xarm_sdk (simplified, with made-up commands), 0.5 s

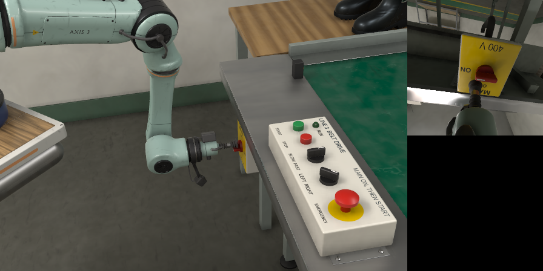R 792 -318 693, 71 -70 0, 65 65 -40, 40. Camera -72 -905 1436, 64 52 -56, 59 -81 -7
arm.set_servo_cartesian([792.3, -318.4, 692.9, -90.1, 66.5, -134.9])
arm.set_gripper_position(850)

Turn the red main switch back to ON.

arm.set_servo_cartesian([741.6, -261.2, 708.7, -90.1, 66.5, -134.8])
